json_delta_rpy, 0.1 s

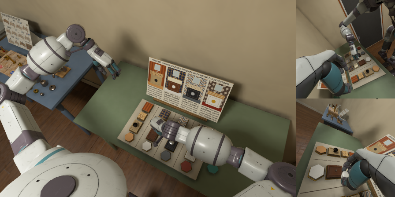R 485 63 106, 0 0 -100, 50 87 0, 19, tips 22 39 153, 34 79 154, 9 79 154. L 563 378 407, 0 0 -100, -6 100 0, 46, tips 21 -24 153, 33 -91 155, 9 -91 154. Base. Camera 160 -197 1143, 41 35 -84, 49 -86 -13

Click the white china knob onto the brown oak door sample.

{"right": {"position": {"x": -3.5, "y": 13.3, "z": -4.5}, "grip": 0.03}}
